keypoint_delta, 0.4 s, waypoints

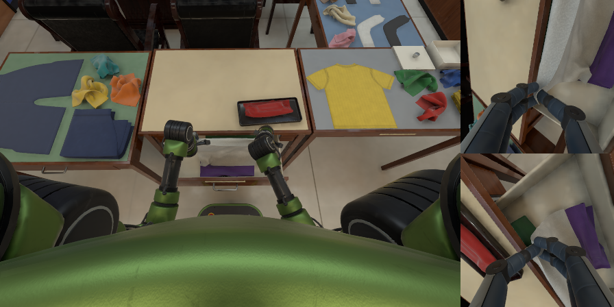R 140 801 372, 0 97 25, -42 23 -88, 0, tips 0 -4 143, 12 3 144, -12 8 146. L -162 769 364, 0 81 59, 9 59 -80, 0, tips 0 5 146, 12 -6 148, -12 -4 147. Base. Head 0 69. Camera 1638, 0 93 36, 100 0 0

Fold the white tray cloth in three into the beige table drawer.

R500524516502495511498499504t500506497i500496498m500492496 L500520526501507488500504496t500484492i500514494m500512494 B500500500
